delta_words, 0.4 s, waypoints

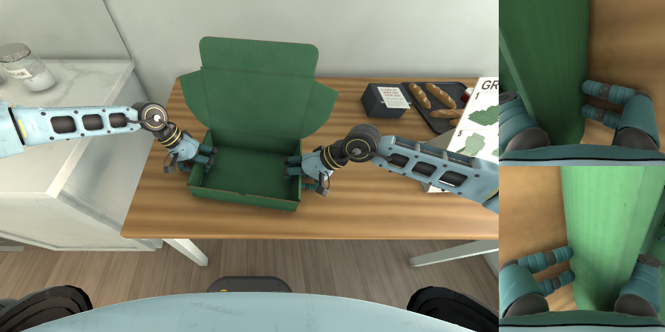R 123 509 296, -52 85 9, -84 -52 14, 14, tips 19 -17 108, 19 13 108, -19 13 108, -19 -17 107. L -139 516 340, 43 90 -6, -89 44 15, 14, tips 19 8 107, 19 -23 109, -19 -22 108, -19 7 107. Base. Head 0 56. Camera 517, 0 83 56, 100 0 0

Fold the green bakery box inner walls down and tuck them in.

R right 5 down 6 tipnear 1 tipright 5 close 14t500504498i500495496m500494495r500508496 L right 4 down 12 near 1 tipnear 1 close 2t500500500i500502500m500501500r500500500 B500500500
